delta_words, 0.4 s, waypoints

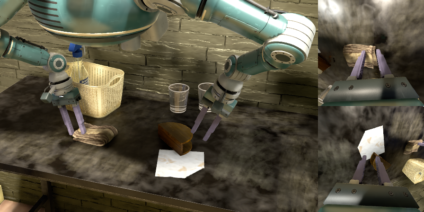R 123 569 962, -33 92 21, -84 -39 38, 28. L -251 648 1102, 23 97 -6, -93 24 26, 32. Camera 682, 1 45 89, 100 -1 0

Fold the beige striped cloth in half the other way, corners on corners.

R right 0 L down 3 tipaway 0 close 4
